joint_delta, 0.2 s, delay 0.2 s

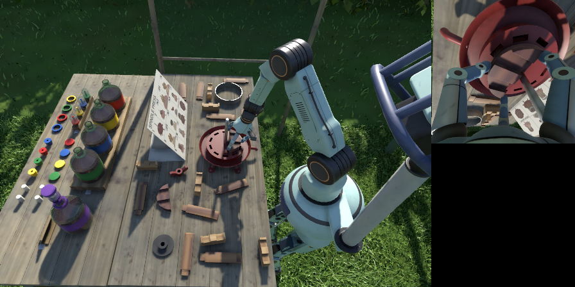R joints 54 35 124 57 18 -107, 272 -328 112, 21 1 -98, 98 -1 21, 102, tips 0 -32 148, 61 38 147, -61 38 147. Torso joints 300. Base. Camera 394 514 1165, -1 -61 -79, -100 -1 3

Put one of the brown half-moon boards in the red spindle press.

R493503496511495489485t500514495i498491501m502491501 B500500500
